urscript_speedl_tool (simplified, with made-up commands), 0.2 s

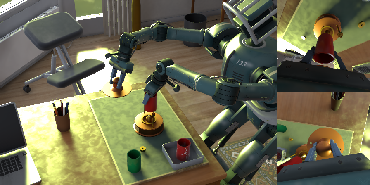R -110 1027 1461, -29 92 -26, -67 0 74, 41. L 42 1057 1388, -30 93 21, -56 0 -83, 56. Base. Camera 1973, 0 59 80, 100 0 0

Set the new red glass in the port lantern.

right: speedl(in_tool([0.000, 0.000, 0.000, 0.00, 0.00, 0.00]), a=5)
right: rq_move(196)
left: speedl(in_tool([-0.013, 0.013, 0.008, 0.00, 0.00, 0.00]), a=5)
left: rq_move(140)
set_base([0.000, 0.000, 0.00])
